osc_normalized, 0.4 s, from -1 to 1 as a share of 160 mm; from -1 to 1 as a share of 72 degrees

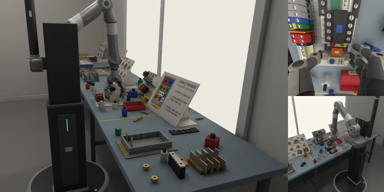R 91 -379 59, 1 0 -100, 1 -100 0, 72, tips 0 -49 175, 30 59 178, 0 46 177, -30 59 178. Base. Camera -1678 83 608, 89 -36 -29, -36 -93 3

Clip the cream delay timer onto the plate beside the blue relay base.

[0.002, -0.001, -0.066, 0.000, 0.000, 0.000, 0.24, 0.000, 0.000, 0.000, 0.000, 0.000, 0.000, 0.000, 0.000, 0.000, 0.000, 0.000, 0.000, 0.000, 0.000, 0.000]
